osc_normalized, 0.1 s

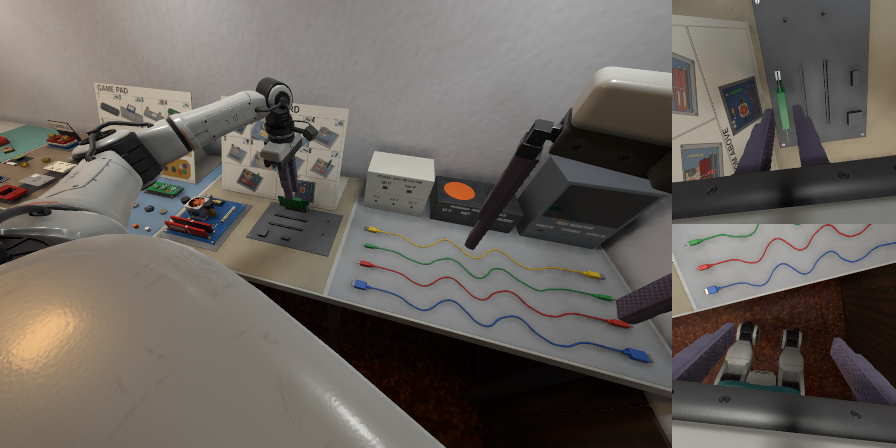R 370 -46 295, 0 0 -100, 0 -100 0, 128. L 472 479 79, 0 0 -100, -93 -37 0, 25. Head 38 46. Camera 133 49 497, 54 42 -72, 61 -79 0

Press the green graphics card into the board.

[0.000, 0.000, 0.000, 0.000, 0.000, 0.000, -1.00, 0.003, 0.005, -0.058, 0.000, 0.000, 0.000, 0.62, 0.000, 0.000]
